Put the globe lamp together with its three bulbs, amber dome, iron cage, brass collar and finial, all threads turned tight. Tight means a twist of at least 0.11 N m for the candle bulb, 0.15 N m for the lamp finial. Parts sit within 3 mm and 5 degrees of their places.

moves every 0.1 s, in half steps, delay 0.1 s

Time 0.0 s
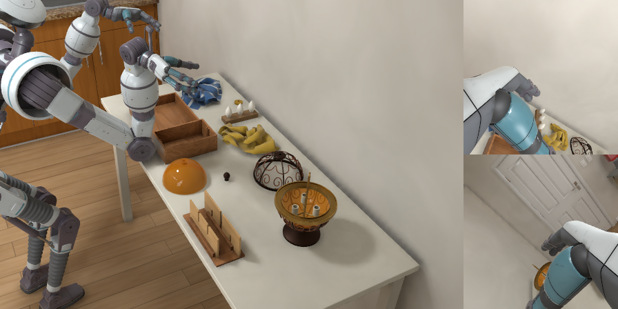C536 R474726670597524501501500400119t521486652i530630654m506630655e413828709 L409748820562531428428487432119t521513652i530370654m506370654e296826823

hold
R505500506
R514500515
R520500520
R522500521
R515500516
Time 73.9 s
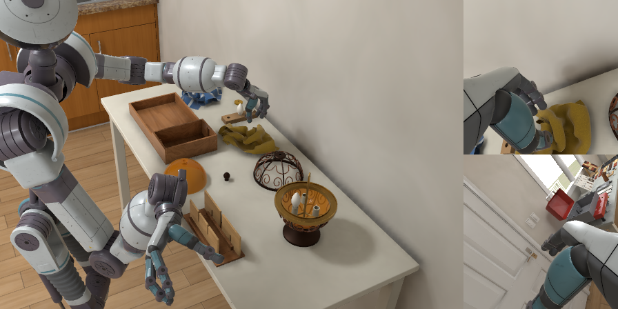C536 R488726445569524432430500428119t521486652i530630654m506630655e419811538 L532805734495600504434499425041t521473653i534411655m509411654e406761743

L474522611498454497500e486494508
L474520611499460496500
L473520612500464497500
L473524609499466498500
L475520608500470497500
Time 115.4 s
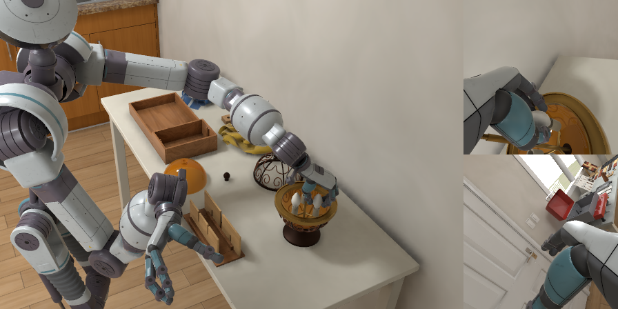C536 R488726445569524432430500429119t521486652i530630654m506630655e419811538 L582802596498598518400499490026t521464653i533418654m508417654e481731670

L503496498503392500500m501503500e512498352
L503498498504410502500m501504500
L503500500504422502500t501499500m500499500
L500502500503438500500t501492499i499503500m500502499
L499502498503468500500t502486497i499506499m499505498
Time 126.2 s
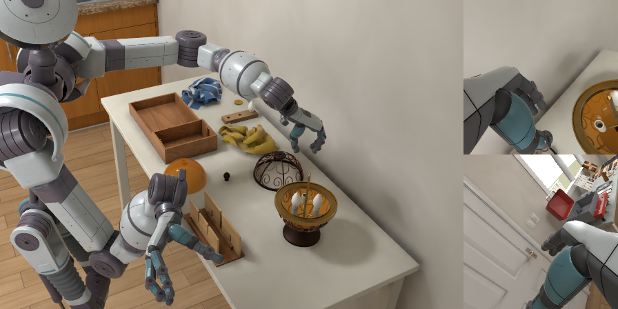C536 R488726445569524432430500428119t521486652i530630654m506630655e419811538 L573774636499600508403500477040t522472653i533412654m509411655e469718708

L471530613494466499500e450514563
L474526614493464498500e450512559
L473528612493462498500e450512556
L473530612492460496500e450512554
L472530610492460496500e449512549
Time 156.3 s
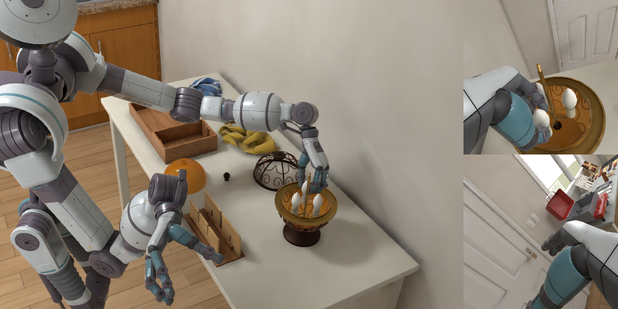C536 R488726445569524432430500429119t521486652i530630654m506630655e419811538 L575801613479596482436500577026t520465653i534417655m509418654e466762679

Lt501502500i500498500m500499500
L500500500m500499500
hold
L498500501500478500500i500501500e480532503
L497500502501444502500e448576502
L494502505501418502500t500501500i500501500e432592507
L495496504502408499500e435578510
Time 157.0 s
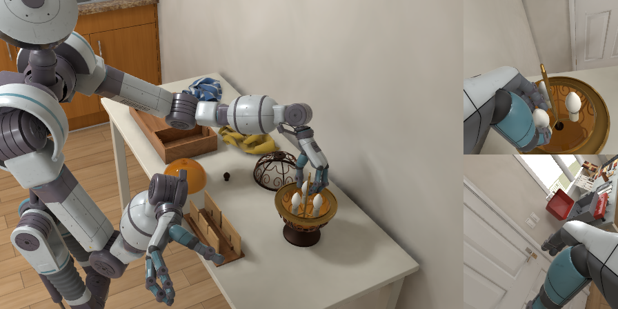C536 R488726445569524432430500429119t521486652i530630654m506630655e419811538 L574801613481596479424499565029t521466653i534417655m509417654e462768679

L497492502500406497500
L494498499500406500500
L496502498500404500500
L498498497502404499500
L496500495502406499500e497524431
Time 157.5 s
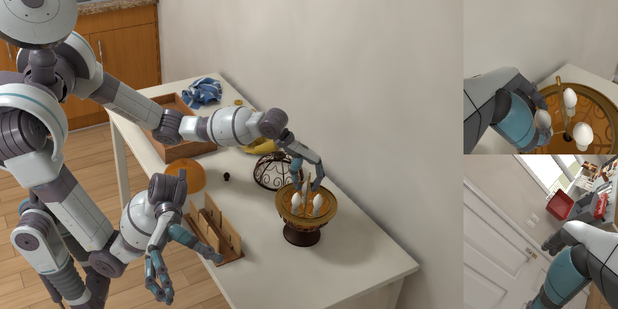C536 R488725445569524432430500429119t521486652i530630654m506630655e419811538 L574801613502596472401499489029t521467653i534416655m509417654e450784676

L495500494503404500500i500505500m500502501e513508422
L496500495503400500500m500504501e525498402
L498500494503418500500i500501500m500499500
L501502494503456500500t501494499i499501499m500500499
L503502500503508500500t502487497i499504498m500503498
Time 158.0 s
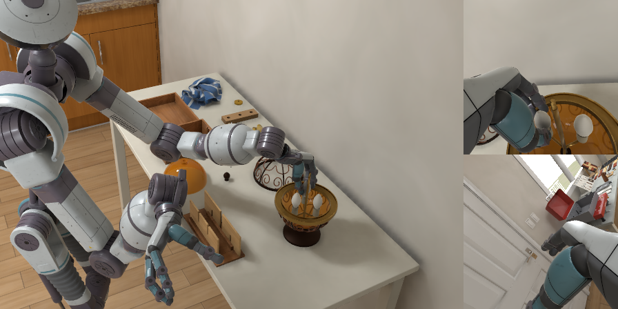C536 R488726445569524432430500429119t521486652i530630654m506630655e419811538 L574801612523596483443499418028t520468653i534420655m509419654e451788656

L503502508503560500500t502482496i499507498m500507498
L503502510502592499500t502486497m500505498e481498606
L505502509500604500500t501485496i499507498m500504498e487484614
L506502508499604498500
L505500506497602500500t499486496
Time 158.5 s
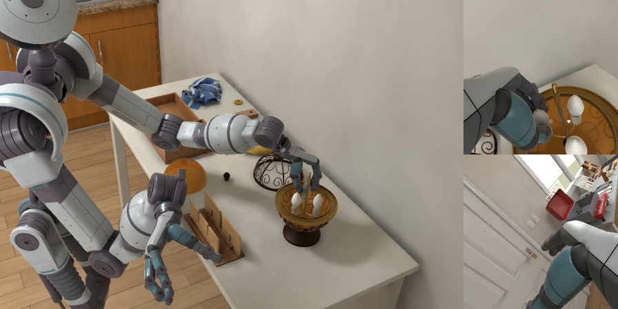C536 R487725445569524432430500429119t521486652i530630654m506630655e419811538 L574801612509597475406500466023t523464653i534421654m509421653e450786670

L506500505497598500500
L505500504497594500500
L505500504496590498500
L506500501497588500500
L506500498497588500500e563428474
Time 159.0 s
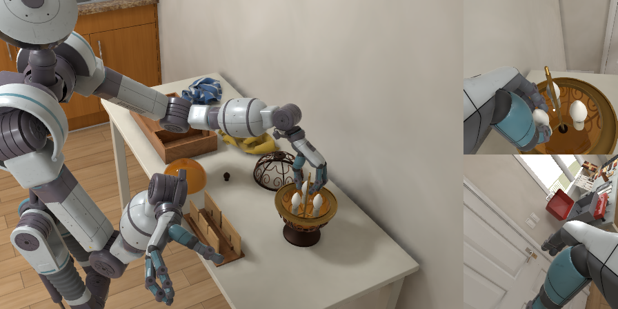C536 R488726445569524432430500429119t521486652i530630654m506630655e419811538 L574802613487596477412500547023t522463652i534420654m509420653e456775682

L504498499497570500500t500494499i499504499m500503499
L503498500497536500500t501500500i500501500m500501500
L500498500500492500500t500501500i500499500m500499500e493510498
L497498502501450502500e460546523
L494498505500422500500t500500499i500499500m500499500
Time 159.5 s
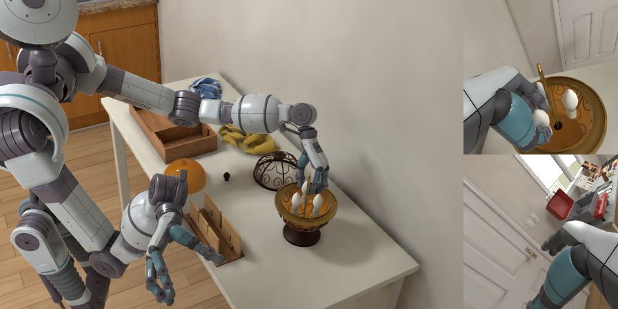C536 R488726445569524432430500429119t521486652i530630654m506630655e419811538 L575801613480596481430500571026t522465653i534419654m509419653e465765678

L494498505500412500500
L494496502500412500500
L497498500500410500500
L496502498500406500500t500500501
L495500496500402500500
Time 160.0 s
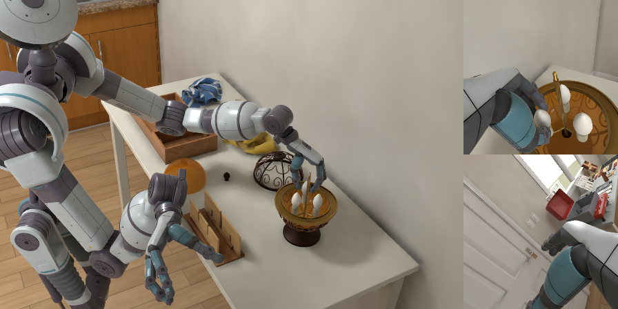C536 R488726445569524432430500429119t521486652i530630654m506630655e419811538 L574801613499596472400499502027t522465652i534417655m509418654e452779683

L495500496502398499500
L496502495503396500500t500503501i499503500m500502501
L498502491503394500500i499504500m500503501
L498502491504416502500t500499500i499500500m500499501
L499502493504456502500t501491498i500501499m500500499
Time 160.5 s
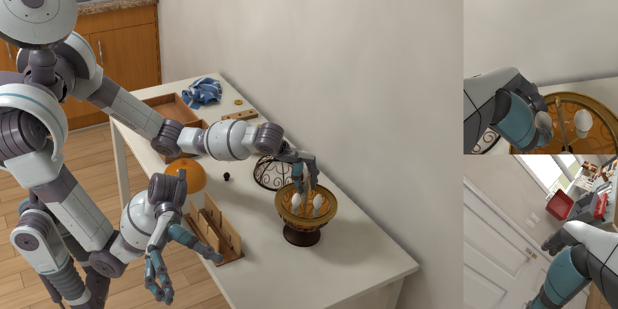C536 R488725445569524432430500429119t521486652i530630654m506630655e419811538 L574800612522596481436499423028t521469653i533421655m509420655e451787662

L501504502504508502500t501485497i499504499m500503498
L502504506503560500500t502482495i499507498m500506497e487502571
L503504510502592499500t502484496
L505504509499606498500t501484496i499508498m500506498
L506502508499606498500e494472600
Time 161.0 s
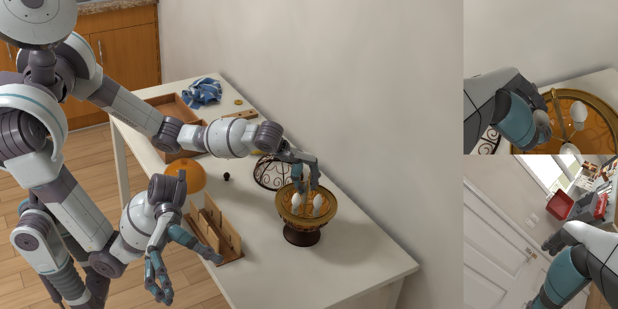C536 R487725445569524432430500429119t521486652i530630654m506630655e419811538 L574801612514596477414500449023t523464653i533420654m509420653e451786666

L506502505499602498500t499485496e508458585
L506500505497596500500e521452560
L505502504497592500500e530450532
L507502502497590500500
L506500501497590500500
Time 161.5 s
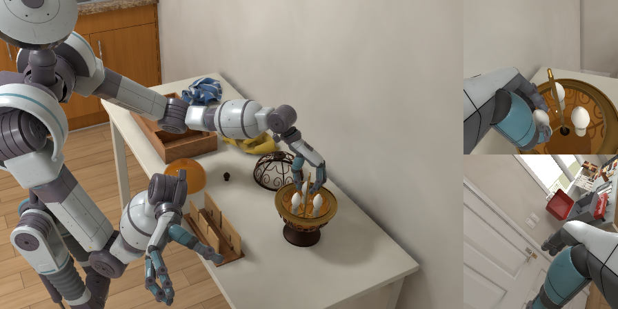C536 R488726445569524432430500429119t521486652i530630654m506630655e419811538 L574801613491596475405499532023t522463653i533420654m509420654e454776684

L504502499497590500500e562432470
L504500499497570500500t500493498i500504499m500503499
L502500499497536500500t501500500i500501500m500501500
L500500500500512500500t500501500i500499500m500499500
hold
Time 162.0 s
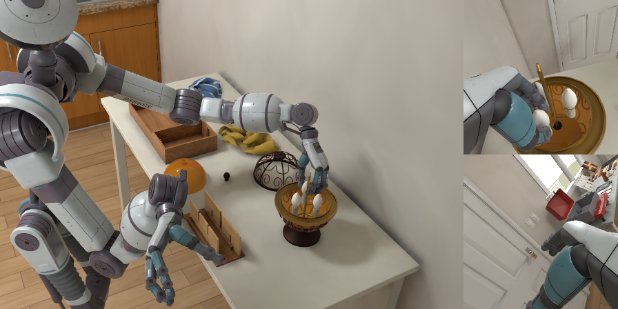C536 R488726445569525432430500429119t521486652i530630654m506630655e419811538 L575801613479596482436500577024t522464653i534420654m509419654e466763678

Lt500501500i500499500m500499500
Lt500501500i500499500m500499500
L498500501500480500500
L497500502500448500500e456548531
L494500505500422500500
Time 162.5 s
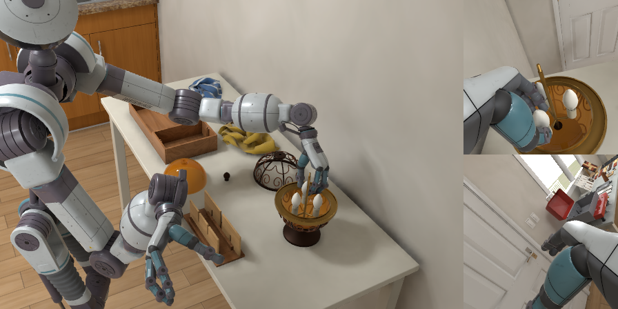C536 R488726445569524432430500429119t521486652i530630654m506630655e419811538 L575802613480596481430499571028t522466653i534417655m509417654e465764679

L492496503498414501500
L496494501499412498500
L497498500500412500500
L496500498500410500500
L496500498500406500500
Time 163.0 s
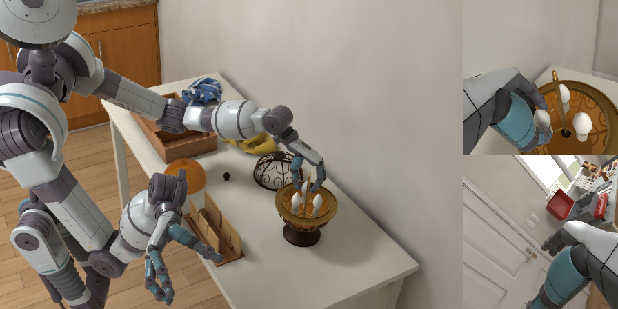C536 R488726445569524432430500429119t521486652i530630654m506630655e419811538 L574801613498596472400499503028t522466653i534417655m509417654e453777685

L496500498503400500500
L496500495503396500500t499501501i500504500m500502501
L498502491503394500500m500504500
L498502491504412502500t500499500i500501500m500499500
L501502494504450502500t501494498i499501499m500500499
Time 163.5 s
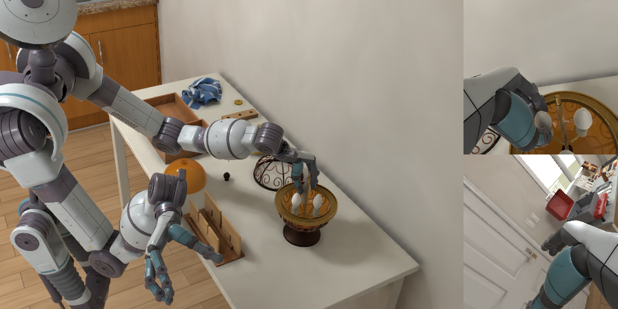C536 R487725445569524432430500429119t521486652i530630654m506630655e419811538 L574801613519596478428499430028t521468654i534420655m509419655e451786665

L501502502504502502500t501488497i499503498m500503498
L501504507503556500500t501483496i499507498m499507498e487500568
L503504510502590499500t501484496
L505504509502604499500i499507498
L506502508499606498500t500485496i499507498
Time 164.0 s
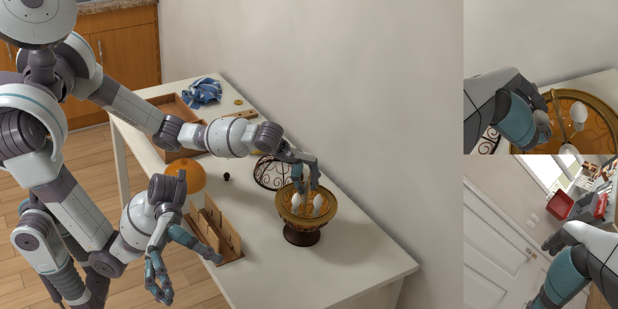C536 R487726445569524432430500429119t521486652i530630654m506630655e419811538 L574801612516596478420500440023t523464653i534421654m509420653e451785668

L506502505499604498500m500505498e506460586
L506502505497598500500
L506502505497592500500
L505502504497590500500
L506502501497590500500
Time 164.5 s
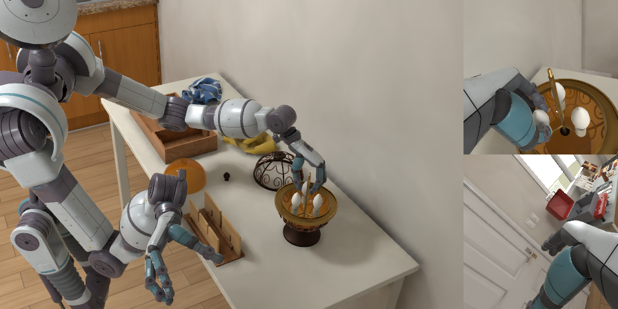C536 R488726445569524432430500429119t521486652i530630654m506630655e419811538 L574802612493596474403499523023t523463652i534420654m509420654e454775685

L506502498497590500500e561434468
L506500498497574500500
L502500499497540500500
L500500500t499487496
L500500500500502500500
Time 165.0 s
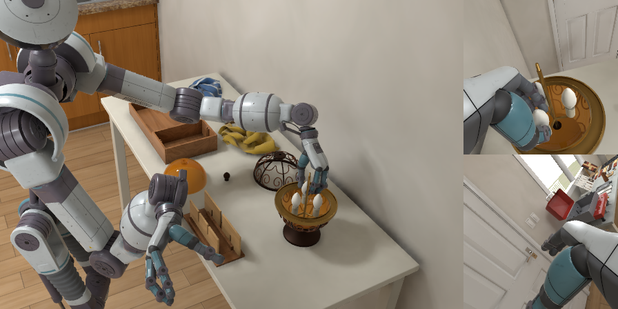C536 R488726445569524432430500429119t521486652i530630654m506630655e419811538 L575802613479596482436500577022t522463652i534420654m509420654e466762679

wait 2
Lt500493498i499505499m500503499
Lt500499500i500501500m500501500
Lt500501500i500499500m500499500
Li500499500
Li500499500m500499500
Li500499500m500499500
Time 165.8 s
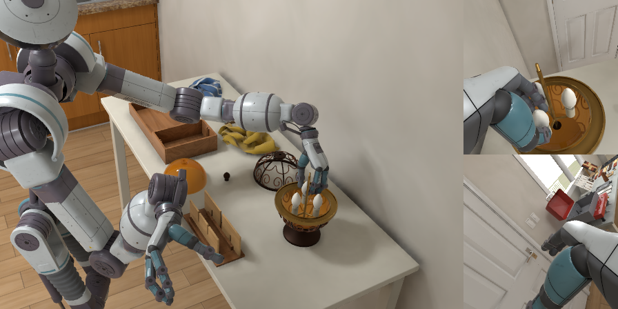C536 R488726445569524432430500429119t521486652i530630654m506630655e419811538 L575802613479596482437500577026t522465653i534419654m508418654e466762679

L498500501500484500500e485522504
L497500502501450502500e453568501
L495502504501420502500e434590506
L495500504500408500500
L495494504500408497500
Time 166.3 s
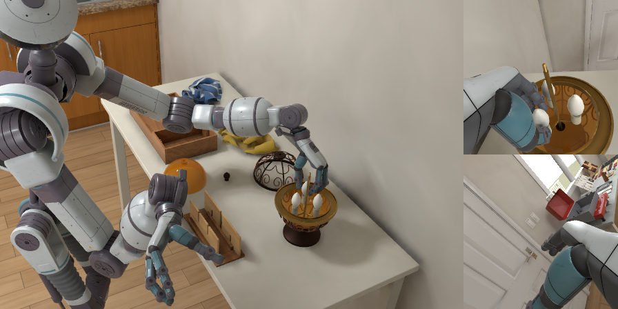C536 R488726445569524432430500429119t521486652i530630654m506630655e419811538 L574802613486596476412499548027t522465652i534417654m509417654e459772679

L496496501500408500500
L496500498500406500500
L496502495500404500500
L495502494503406500500
L497502492503406500500t500502501i500502501m501502501e510514419
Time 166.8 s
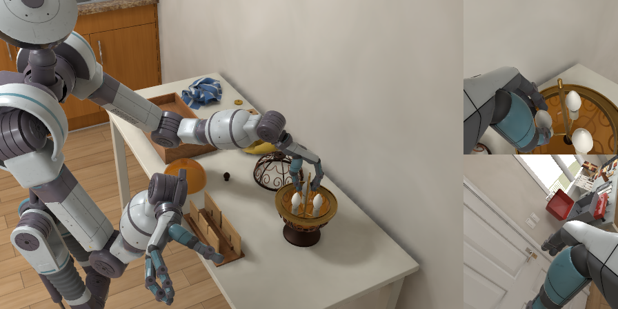C536 R488725445569524432430500429119t521486652i530630654m506630655e419811538 L574801613509596472405499467028t521466653i534418654m509417654e449786674

L498500494503400500500i500504501m501504501e523500406
L501502494503410500500t501500500i499500500m500499500
L501502494504448502500t502491498i499502498m500501498
L502502499504498502500t502484497i499504498m499504498
L502504506503552500500t502482496i499506498m500507498
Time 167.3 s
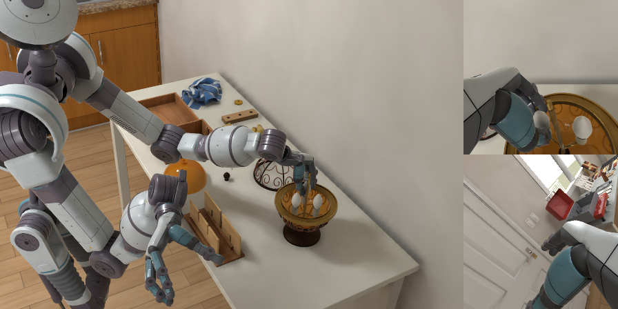C536 R488726445569524432430500429119t521486652i530630654m506630655e419811538 L574801612523596484444499417026t521466653i533420654m509419653e452787654

L505504509502588499500e481500600
L505504509502604499500t502484495i499508498m500506498e484488613
L506502508499606498500t500484495e494474603
L506502505497602500500e505464585
L505502504497598500500t499484496
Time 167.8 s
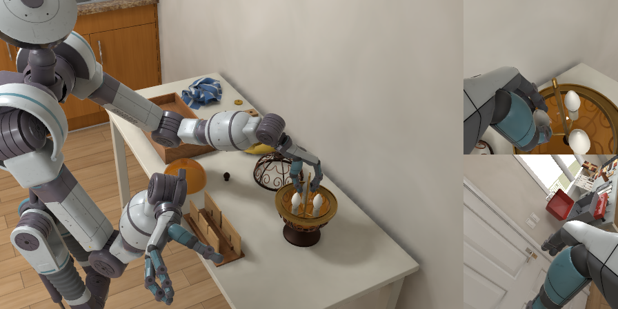C536 R488725445569524432430500429119t521486652i530630654m506630655e419811538 L574802612505596474402500480023t523464653i533420654m509421653e449785674

L505502504497594500500
L505502504497590500500
L506502501497590500500
L506502498497590500500
L503502498497576500500t499491498i499505499m500504499e558434468
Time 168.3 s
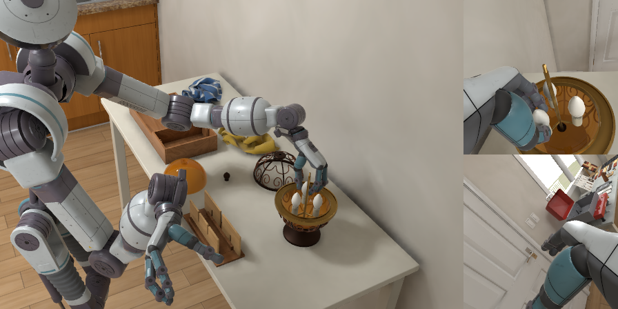C536 R488726445569524432430500429119t521486652i530630654m506630655e419811538 L574802613484596478418500558022t522463653i534420654m509420654e458772682

L502500499500544500500t500499500i500501500m500501500
Lt500501500i500499500m500499500
hold
Lt500501500i500499500m500499500
Li500499500m500499500
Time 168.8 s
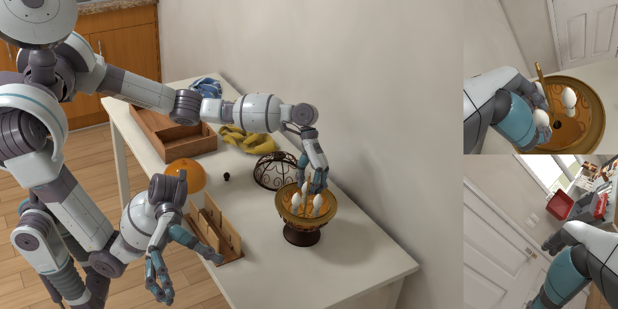C536 R488726445569524432430500429119t521486652i530630654m506630655e419811538 L575802613479596483436500577026t522465653i534418654m509419654e466763677

L500500500500488500500t500501500e488518504
L498500501500456500500
L495500504498426501500
L494494505500414500500i500501500e438562535
L494494502499412498500
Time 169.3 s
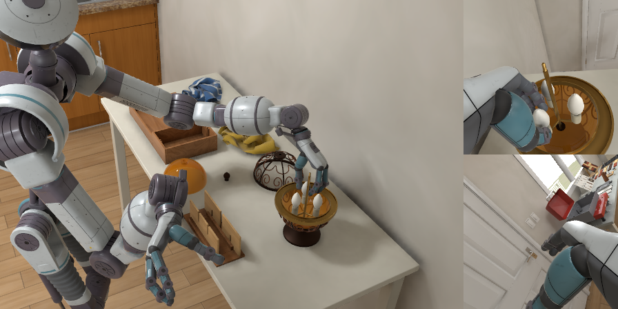C536 R488726445569524432430500429119t521486652i530630654m506630655e419811538 L575802613485596477414499550028t522466653i534417654m509418654e460770682

L494498499500410500500
L496500498500406500500t500501500
L496498498500404500500
L495500496500400500500
L496502495503396500500t500498500i500502500m500501500
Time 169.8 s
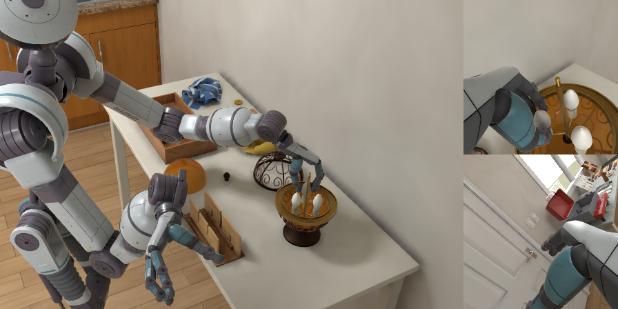C536 R488726445569524432430500429119t521486652i530630654m506630655e419811538 L574801613505596472402499480028t522467653i534418654m509418654e450783678

L498502494504392502500t500499500i500501500m500499500
L497502492504408502500t500492498i499503499m500502499e526494396
L501502494504446502500t502485496i499506498m500505498
L503502500504498499500t502482496i499507498m500507498
L503504508503552500500t503485496
